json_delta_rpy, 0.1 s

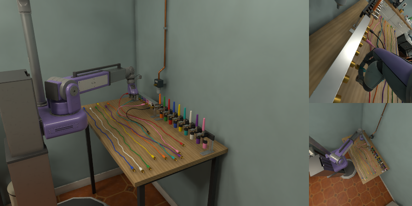R 617 251 68, 5 20 -98, -17 -96 -21, 0, tips 16 38 104, 20 57 103, 7 33 70, -8 29 65, -17 31 57. Base. Camera -190 -1332 742, 49 79 -36, 85 -53 0

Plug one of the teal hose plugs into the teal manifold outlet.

{}
